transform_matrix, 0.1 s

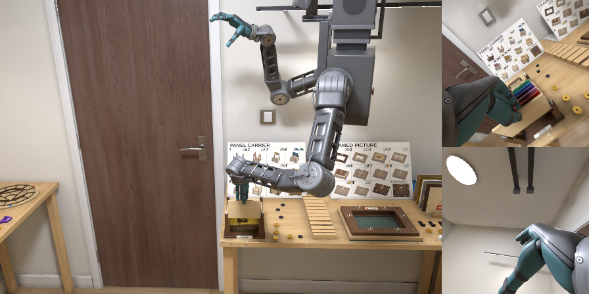R 503 92 879, 53 77 -34, 48 6 88, 96, tips 15 -12 123, 21 106 124, 4 106 125, -13 107 122. L 378 204 187, -1 1 -100, -23 97 1, 2, tips 15 -36 125, 22 -53 126, 4 -53 125, -13 -51 122. Base. Camera -78 1636 992, 34 -87 -35, -94 -35 -3
right matrix: -0.699 0.478 0.532 0.503 0.630 0.060 0.774 0.092 0.338 0.876 -0.343 0.879; gripper: 0.096; thumb: 0.015 -0.012 0.123; index: 0.021 0.106 0.124; middle: 0.004 0.106 0.125; ring: -0.013 0.107 0.122
left matrix: -0.974 -0.226 -0.006 0.378 -0.226 0.974 0.005 0.204 0.005 0.006 -1.000 0.187; gripper: 0.002; thumb: 0.015 -0.036 0.125; index: 0.022 -0.053 0.126; middle: 0.004 -0.053 0.125; ring: -0.013 -0.051 0.122
base: 0.000 0.000 0.000

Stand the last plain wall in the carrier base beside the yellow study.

left matrix: -0.974 -0.226 -0.008 0.379 -0.226 0.974 0.011 0.203 0.006 0.012 -1.000 0.185; gripper: 0.000; thumb: 0.016 -0.041 0.123; index: 0.021 -0.051 0.125; middle: 0.004 -0.054 0.125; ring: -0.013 -0.050 0.122
